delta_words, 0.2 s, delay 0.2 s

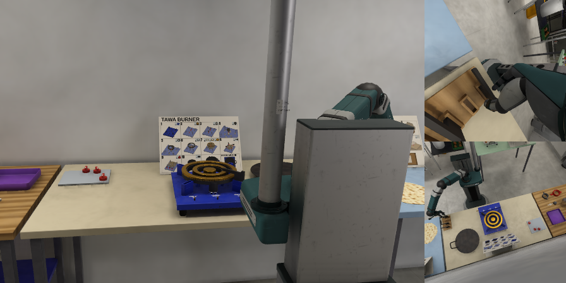R 653 570 1403, -44 84 30, 14 40 -91, 17, tips 15 24 124, 15 69 126, 7 43 74. Base. Camera 1464, 1 26 97, 100 -3 0

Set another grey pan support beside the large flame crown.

R down 10 tipaway 0 close 1i500501500m500500500 B500500500
